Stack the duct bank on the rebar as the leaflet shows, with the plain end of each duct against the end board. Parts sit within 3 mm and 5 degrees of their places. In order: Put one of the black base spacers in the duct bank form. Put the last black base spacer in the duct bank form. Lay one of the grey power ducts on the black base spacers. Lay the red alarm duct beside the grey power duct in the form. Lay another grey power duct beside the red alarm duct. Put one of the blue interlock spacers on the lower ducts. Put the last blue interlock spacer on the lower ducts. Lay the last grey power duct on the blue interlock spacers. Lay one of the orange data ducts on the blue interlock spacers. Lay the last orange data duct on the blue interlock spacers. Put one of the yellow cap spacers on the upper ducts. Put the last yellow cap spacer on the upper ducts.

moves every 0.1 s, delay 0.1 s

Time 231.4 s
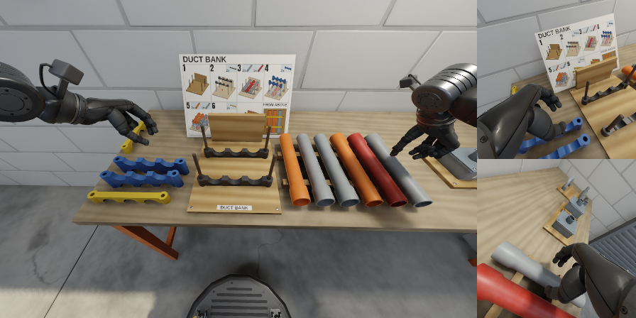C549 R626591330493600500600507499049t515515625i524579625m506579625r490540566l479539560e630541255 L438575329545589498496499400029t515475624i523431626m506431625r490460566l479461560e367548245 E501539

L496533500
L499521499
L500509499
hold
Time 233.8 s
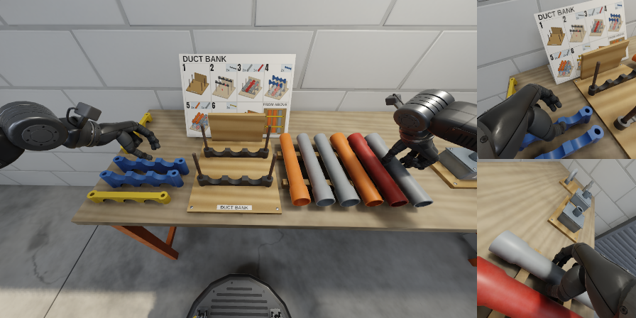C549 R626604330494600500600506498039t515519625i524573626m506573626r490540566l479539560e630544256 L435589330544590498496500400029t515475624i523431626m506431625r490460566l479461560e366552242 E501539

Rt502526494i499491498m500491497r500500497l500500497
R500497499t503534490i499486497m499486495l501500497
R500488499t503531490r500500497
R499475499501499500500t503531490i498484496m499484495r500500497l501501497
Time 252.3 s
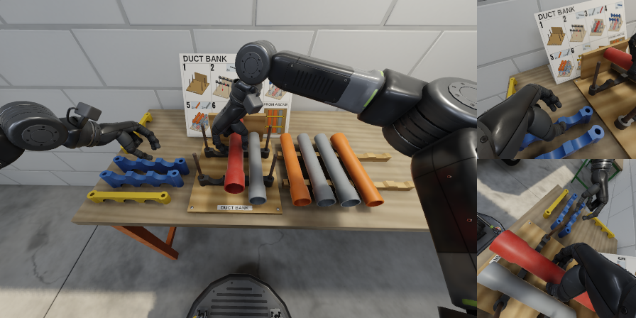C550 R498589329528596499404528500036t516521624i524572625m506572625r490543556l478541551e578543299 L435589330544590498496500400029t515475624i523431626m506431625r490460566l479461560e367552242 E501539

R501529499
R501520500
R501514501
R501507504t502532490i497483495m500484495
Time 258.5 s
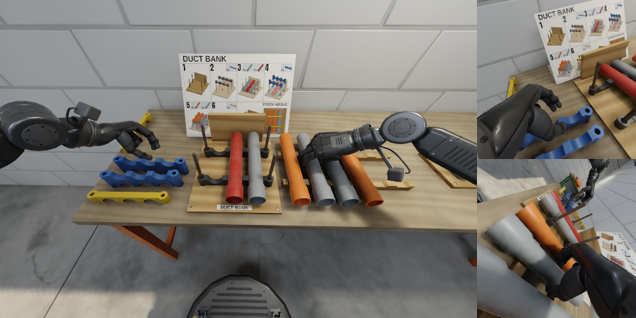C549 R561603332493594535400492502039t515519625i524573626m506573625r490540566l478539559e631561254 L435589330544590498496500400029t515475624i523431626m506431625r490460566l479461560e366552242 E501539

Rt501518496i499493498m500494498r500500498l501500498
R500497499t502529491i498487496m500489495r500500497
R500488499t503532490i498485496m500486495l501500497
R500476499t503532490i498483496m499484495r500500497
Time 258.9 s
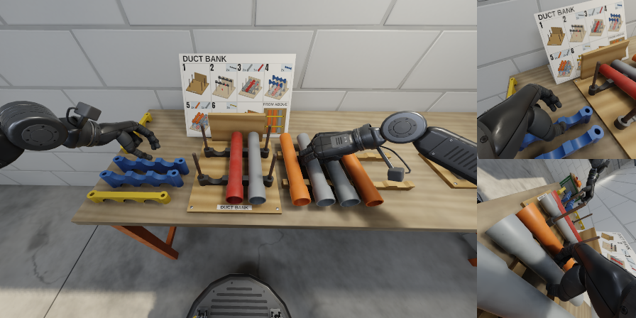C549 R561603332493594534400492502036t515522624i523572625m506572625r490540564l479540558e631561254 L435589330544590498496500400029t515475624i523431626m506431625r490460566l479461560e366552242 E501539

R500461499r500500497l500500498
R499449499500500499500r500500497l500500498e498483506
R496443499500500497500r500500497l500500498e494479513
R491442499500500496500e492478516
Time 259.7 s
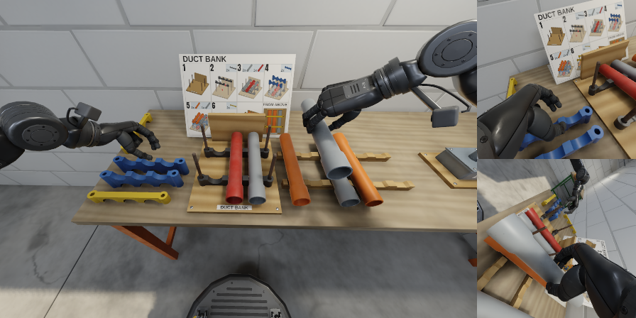C549 R552567332500594535400499502035t516522624i523572626m506572625r490541558l479541553e626549264 L435589330544590498496500400029t515475624i523431626m506431625r490460566l479461560e366552242 E501539

R444486499500500494500e469480535
R443496499500500495500e466480533
R442503499500500495500m500485495r500502499
R442505499500500495500
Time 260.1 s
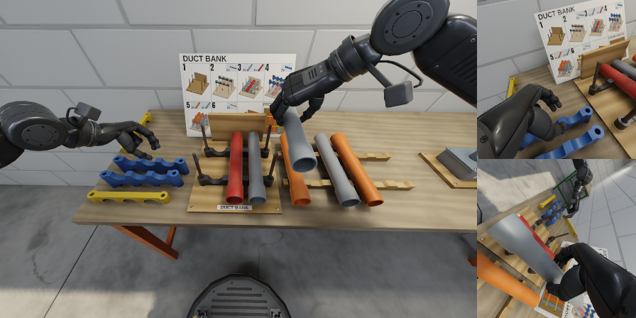C550 R528563332508594534400508502035t516522624i523572626m506572625r490542556l478541551e610539281 L435589330544590498496500400029t515475624i523431626m506431625r490460566l479461560e366552242 E501539

R443507499500500495500
R443507499500500495500e453487527
R443507499501500496500e452486523
R445506499501500496500
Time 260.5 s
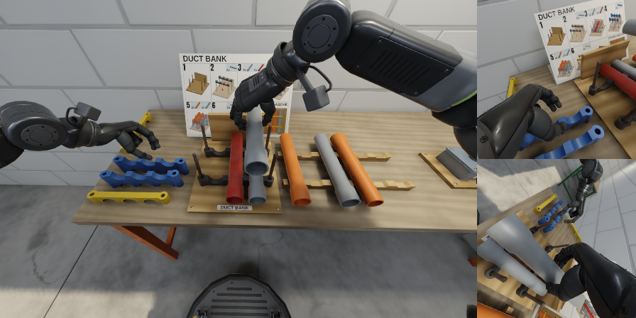C549 R508566332515593534401515502035t516522624i523572626m506572625r490543556l478541551e597536290 L435589330544590499496500400029t515475624i523431626m506431625r490460566l479461560e366552242 E501539

R447507498500500496500
R450505499500499497500
R462504499
R476502499
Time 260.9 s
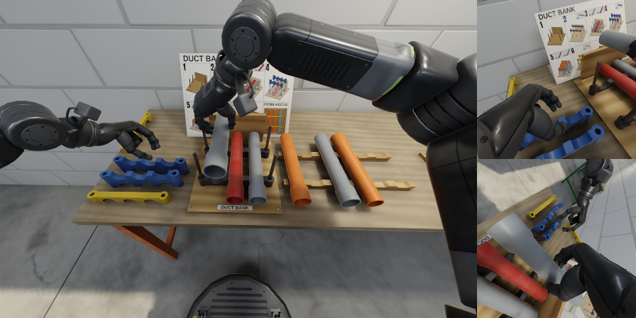C550 R487569332520592534402520501035t516522624i523572626m506572625r490543556l478541551e577532297 L435589330544590498496500400029t515475624i523431626m506431625r490460566l479461560e367552242 E501539

R490500498501500500500
hold
hold
R501498499
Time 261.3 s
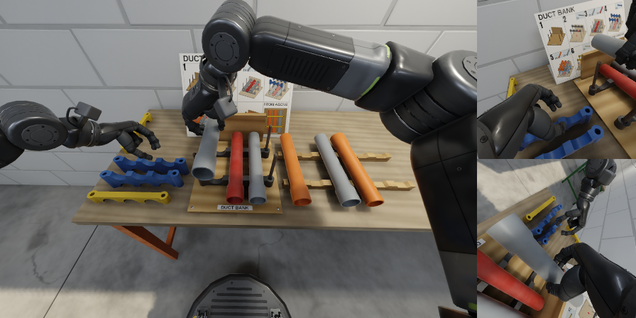C550 R482569332520592534402521501035t516522624i523572626m506572625r490543556l478541551e570532298 L435589330544590498496500400029t515475624i523431626m506431625r490460566l479461560e367552242 E501539

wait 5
R502498499
hold
hold
hold
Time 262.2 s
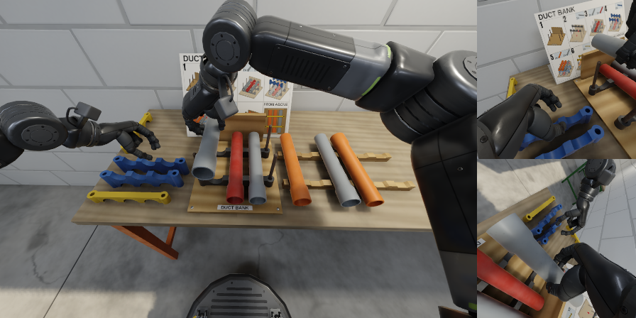C550 R483569332520592534402521501035t516522624i523572626m506572625r490543556l478541551e571532298 L435589330544590498496500400029t515475624i523431626m506431625r490460566l479461560e367552242 E501539

R502510499t501531490e500503501 L501502499
R502522499e503509502 L502505499
R502535499499499500500e502516504 L502508499
R501542499e502522505 L503508499
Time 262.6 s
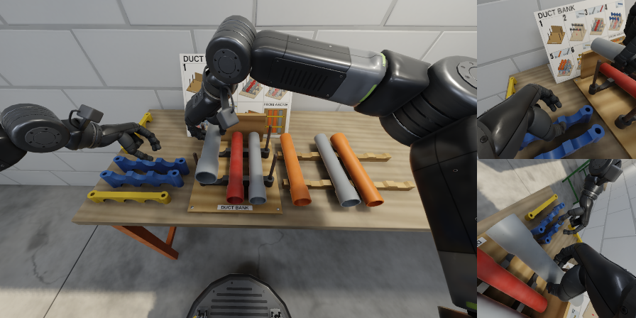C549 R483575332520592534402521501035t515522624i523572626m506572625r490543556l478541551e571533298 L435591330544590498496500400029t515475624i523431626m506431625r490460566l479461560e367552242 E501539

R501546499e501524505 L502508499
R501546499e502523504 L502508499
R501537499 L501508499
R501529499 L501509498
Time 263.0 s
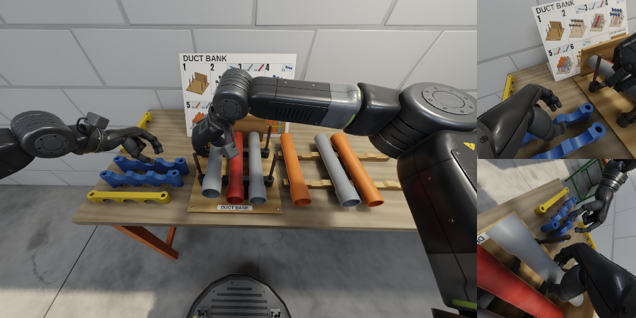C550 R483595332520592534402521500035t515522624i523572626m506572625r490543556l478541551e572544300 L435595330544590498496500400029t515475624i523431626m506431625r490460566l479461560e367553242 E501539

R501519500 L501510498
R501514502 L501509499
R501507504 L501507500
R501504504 L501506499
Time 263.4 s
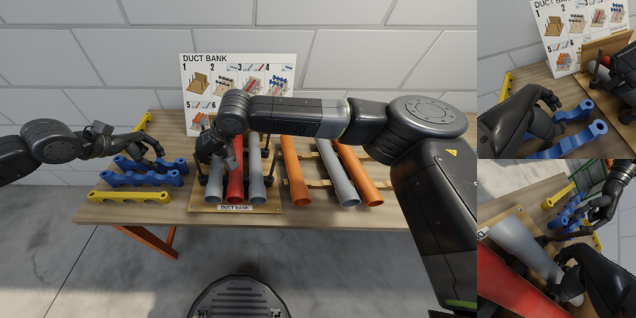C550 R483602333520592534402521500035t515522624i523572626m506572625r490543556l478541551e573547301 L435599330544590499496500400029t515475624i523431626m506431625r490460566l479461560e367553242 E501539

R501500503 L501505499
L501504499
L501503500
hold
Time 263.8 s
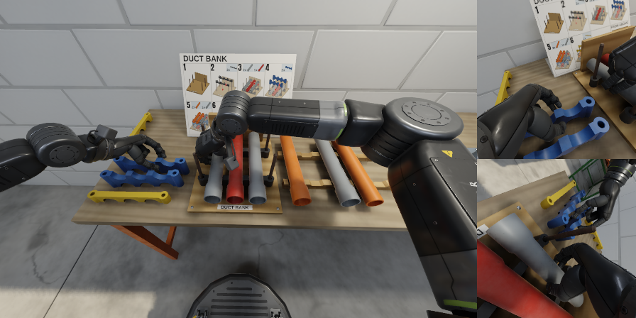C549 R483602334519592534402521500035t515522624i523572626m506572625r490543556l478541551e572548301 L436601330544590499496500400029t515475624i523431626m506431625r490460566l479461560e367554243 E501539

hold
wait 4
L502498500
hold
hold
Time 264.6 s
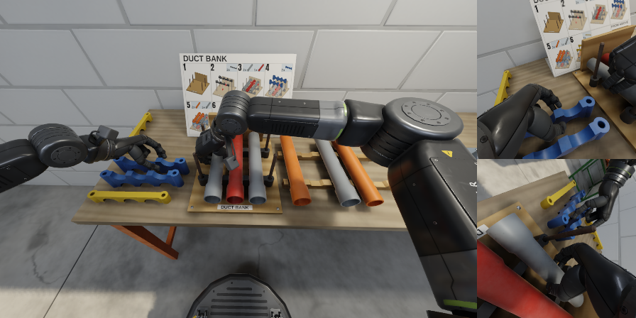C549 R483602334519592534402521500035t516522624i523572626m506572625r490543556l478541551e572548301 L436601330544590498496500400029t515475624i523431626m506431625r490460566l479461560e367554243 E501539

hold
Lt501488500i498506500m498507500
hold
Lt501489500i498506500m498507500
Lt500491500i499507500
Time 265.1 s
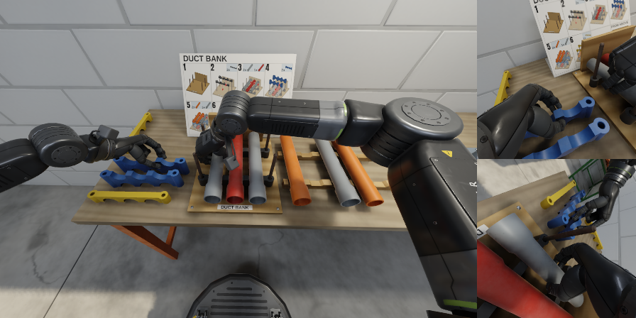C549 R483602334519592534402521500035t516522624i523572626m506572625r490543556l478541551e572548301 L436601330544590499496500400016t516467625i522436626m504436626r490460566l479461560e367554243 E501539

Lt501487498m500505499
L501499499t501482496i500507499m500507498
Lt501479494i500510498m500509497
Lt500482494m501511495
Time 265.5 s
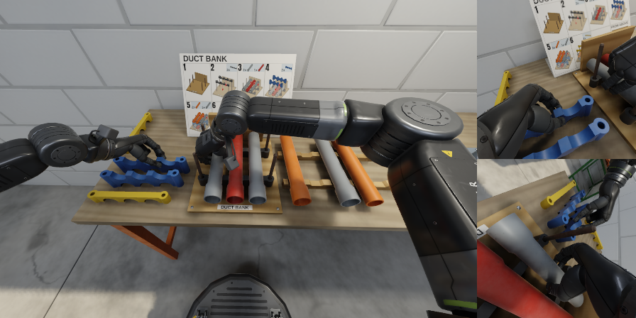C549 R483602334519592534402521500035t516522624i523572626m506572625r490543556l478541551e572548301 L436601330544590499496500400013t516465626i521436627m504437626r490460566l479461560e367554243 E501539

Lt498485495i499511497m501512494
Lt497489496
hold
hold
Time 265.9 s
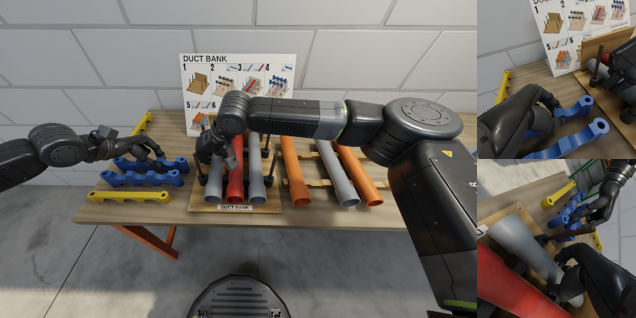C549 R483602334519592534402521500035t516522624i523572626m506572625r490543556l478541551e572548301 L436601330544590499496500400013t516466626i521438627m504439625r490460566l479461560e367554243 E501539

hold
R501499499
hold
hold
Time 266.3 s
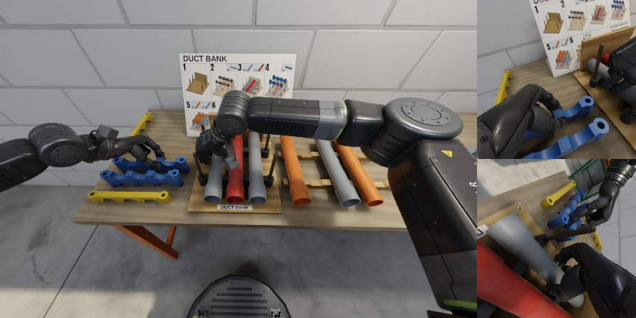C549 R483602334519592534402521500035t515522624i523572626m506572625r490543556l478541551e572548301 L436601330544590499496500400013t515467626i521439627m504440625r490460566l479461560e367554243 E501539

hold
R501498499
hold
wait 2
R501499500t501522494i499488497m500489496
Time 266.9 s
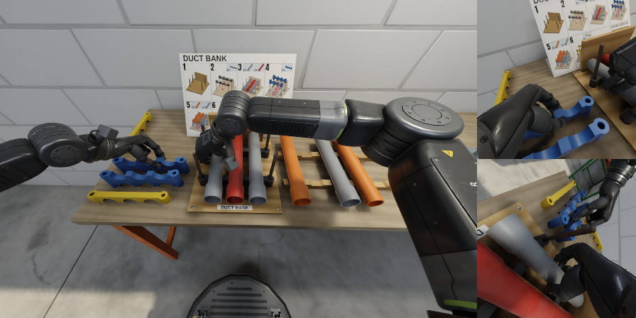C550 R483602333520592534402521500035t515522624i523572626m506572625r490543556l478541551e572548301 L436601330544590498496500400013t515467626i521439627m504440625r490460566l479461560e367554243 E501539

R501500502t500507499i500496499m500497499 L501500499499500501500
Rt500499500i500501500m500501500
R502498501t499499500i500501500m500501500
R502489501t499499500i499502500m500502500
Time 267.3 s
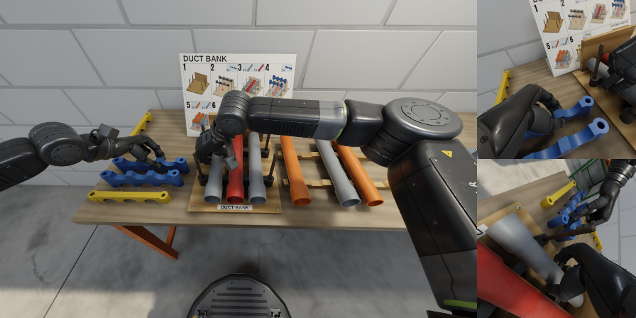C549 R483602334519592534402521500039t516520625i524574626m506573625r490543556l478541551e572548301 L436601330544590498496499400013t515467626i521439627m504440625r490460566l479461560e367554243 E501539

R502476500t499498500i499502500m500502500
R504460499t500493500i500506500m500506500r500499502l500499501
R509450498t500494500m500505500r500498504l500499503 L501497498
R522449498501500500500t500496500i501503500m500503500r500497505e517475492 L501488498501500500500
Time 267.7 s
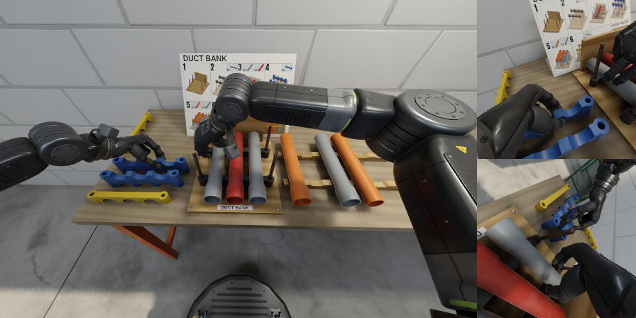C550 R484592334519592534402521500047t515516625i523578626m506577625r490542557l478541551e573544300 L436601330544590497496499400013t515467626i521439627m504440625r490460566l479461560e367554243 E501539

R535457497502500501500r500499506l501499505e530479488 L501476499
R549473496503500501500t500501500i500499500 L504459500
R557487496505499502500r500500504l500500503 L509447501
R560502496505499502500l500500502 L518444503
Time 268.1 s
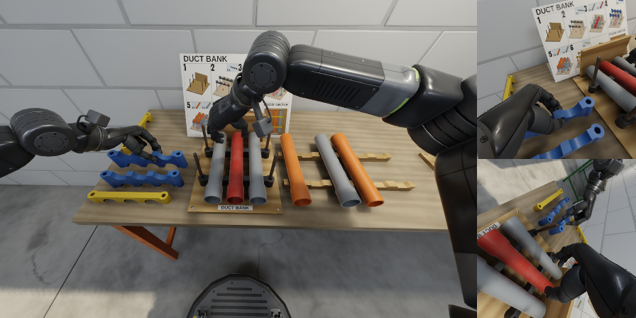C549 R502577334518591538402519501050t515515625i524579626m506579625r490541564l478540557e590538294 L437588330544590498496500400013t514468626i521440626m504440625r490460566l479461560e367551244 E501539

R559509496505500501500r500500502l500500502e553512473 L526447505
R559512496505500501500e551514469 L535453507500499500500
R559511496505499501500r500500501e548514465 L542460509
R559511496505499501500 L549468510e523477540
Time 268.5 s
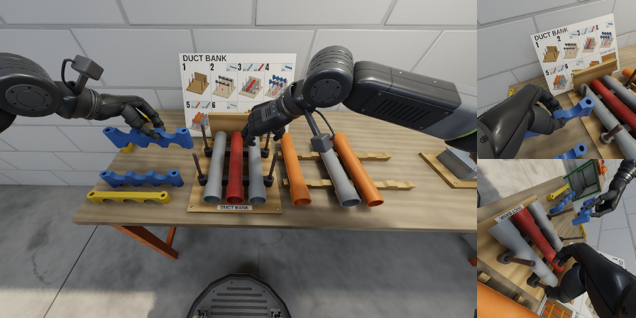C550 R525581332515588545401517501049t515515625i524579626m506579625r490541566l478540559e611543281 L449569333544590499497500400013t514468626i521440626m504440625r490460566l479461560e372544256 E501539

R560511496505500502500l501499501 L553474511e528475541
R560512496505500502500 L555479511e532476541
R560511496505499501500 L556481511e536477539
R558511496505499501500 L556482511
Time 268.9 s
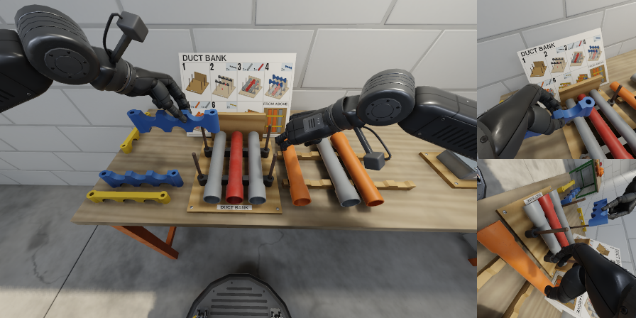C550 R548586332513585551401514501049t515515625i524579626m506579625r490540566l479539560e626550263 L470560338543590498497500400013t514468626i521440626m504440625r490460566l479461560e384535272 E501539

R558511496505500501500 L556482511500499500500
R556510496504500501500 L555481511
R553509496503500501500 L554483511
R540507497502499501500 L550493511e545486524
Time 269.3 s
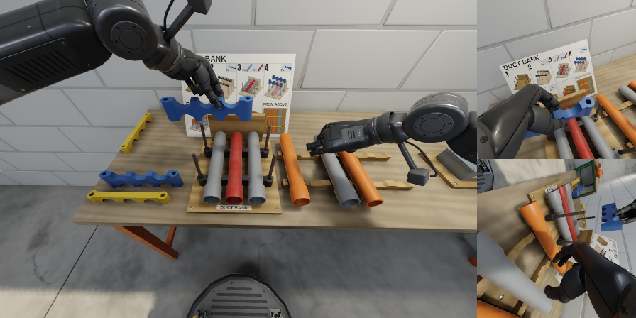C550 R568590331511582556401512502049t515515625i524579626m506579625r490540566l479539560e633553249 L490554343543590498498499400013t514468626i521440626m504440625r490460566l479461560e396529282 E501539

R526504498 L544505509
R511501499 L528514506
R503500499 L510518502
L500512500
